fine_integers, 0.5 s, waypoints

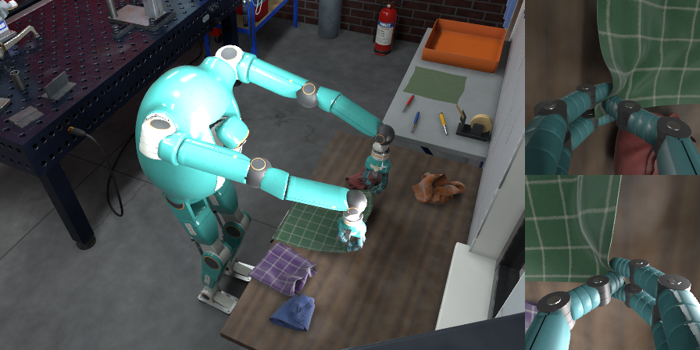R 633 -132 849, 1 8 -100, 100 1 1, 0, tips 0 2 141, 12 5 146, -12 0 143. L 636 148 848, 1 -15 -99, -100 -1 -1, 0, tips 0 0 141, 12 -5 146, -12 -1 144. Base. Camera 805 -1054 2078, -33 63 -70, 90 42 -4
63311,-13212,84858,-21728,-21913,-1021,0,0,216,14105,1151,505,14633,-1151,-38,14348,63633,14819,84844,21533,-21428,1772,0,0,-28,14104,1152,-524,14623,-1151,-127,14368,0,0,0

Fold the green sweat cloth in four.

63261,-13237,84873,-21735,-21915,-1008,0,0,1560,13278,1152,-1153,13729,-1151,-1046,13737,63814,14904,85044,21547,-21439,1779,0,0,-1290,13311,1151,1127,13733,-1152,1022,13746,38,-12,1
